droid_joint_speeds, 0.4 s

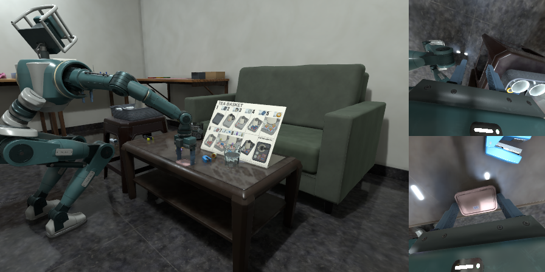R joints 58 89 -98 60 -68 57 -25, 266 -704 412, 0 0 -100, -19 -98 0, 87. L joints 85 63 -73 126 95 -101 -35, 359 242 637, 0 0 -100, 99 -15 0, 45. Torso joints 18. Base. Camera -555 -1354 817, 81 53 -26, 55 -84 -1

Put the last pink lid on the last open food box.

[0.10, 0.16, 0.14, 0.32, -0.26, 0.15, 0.21, 0.23, 0.00, 0.00, 0.00, 0.00, 0.00, 0.00, 0.00, 0.59, 0.000, 0.000, 0.000, 0.000]
